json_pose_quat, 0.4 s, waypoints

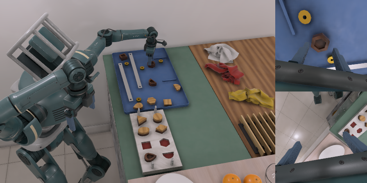R 325 -136 443, 0 0 -100, 0 100 0, 110. L 179 757 52, 0 -1 -100, 27 -96 1, 61. Base. Camera 837 -689 1239, -34 65 -68, 88 47 0
{"right": {"position": [0.325, -0.136, 0.443], "rotation": [0.000, 0.000, 1.000, 0.000], "gripper": 0.110}, "left": {"position": [0.179, 0.757, 0.052], "rotation": [0.005, 0.991, 0.136, 0.001], "gripper": 0.061}, "base": [0.000, 0.000, 0.000]}

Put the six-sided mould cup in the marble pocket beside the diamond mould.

{"left": {"position": [0.184, 0.762, 0.046], "rotation": [0.003, 0.991, 0.135, 0.001]}}
